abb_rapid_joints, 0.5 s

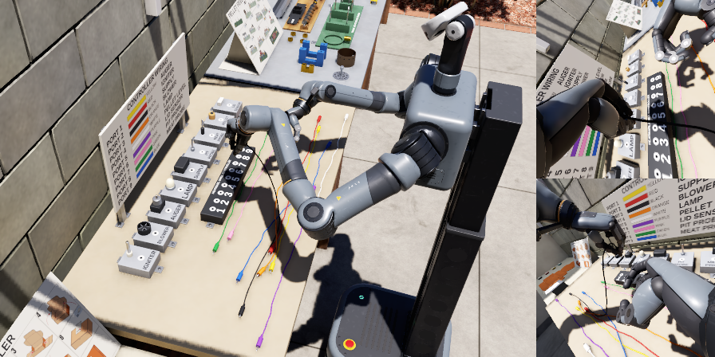R joints 8 35 -20 122 71 -56 39, 494 -32 185, -28 81 -52, 95 30 -4, 10, tips 17 28 107, 26 65 109, 6 44 75, -13 40 66. L joints 43 45 -40 109 53 -67 -2, 618 77 216, 21 8 -97, -55 83 -5, 3, tips 17 -36 123, 24 -57 125, 6 -54 124, -14 -43 56. Torso joints 742. Base. Camera 111 1420 1361, 21 -72 -66, -95 -31 3
T_ROB_R: MoveAbsJ [8.4,35.1,-19.6,121.8,71.5,-55.8,38.7], vmax, fine, tool0;
T_ROB_R: g_MoveTo 10.1;
T_ROB_R: Set_thumb [17.2,27.7,107.5];
T_ROB_R: Set_index [25.6,64.6,108.8];
T_ROB_R: Set_middle [5.6,43.9,74.6];
T_ROB_R: Set_ring [-13.1,40.2,66.3];
T_ROB_L: MoveAbsJ [43.4,44.8,-39.6,109.4,53.0,-66.6,-2.4], vmax, fine, tool0;
T_ROB_L: g_MoveTo 2.8;
T_ROB_L: Set_thumb [16.6,-35.8,123.0];
T_ROB_L: Set_index [24.4,-56.7,124.6];
T_ROB_L: Set_middle [5.6,-53.6,124.2];
T_ROB_L: Set_ring [-13.6,-43.0,56.3];
Set_torso [742.2];
Set_base [0.0,0.0,0.0];

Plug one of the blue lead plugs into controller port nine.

T_ROB_R: MoveAbsJ [3.0,38.7,-28.3,136.5,37.6,-64.7,60.8], vmax, fine, tool0;
T_ROB_R: g_MoveTo 9.9;
T_ROB_R: Set_thumb [17.3,27.5,107.5];
T_ROB_R: Set_index [25.9,65.1,108.9];
T_ROB_R: Set_middle [5.6,43.9,74.7];
T_ROB_R: Set_ring [-13.3,40.4,66.2];
T_ROB_L: MoveAbsJ [44.4,42.2,-35.5,91.9,70.8,-62.9,-17.5], vmax, fine, tool0;
T_ROB_L: g_MoveTo 0.0;
T_ROB_L: Set_thumb [18.1,-50.8,117.9];
T_ROB_L: Set_index [23.4,-46.6,120.3];
T_ROB_L: Set_middle [5.6,-47.8,121.1];
T_ROB_L: Set_ring [-13.4,-42.5,56.7];
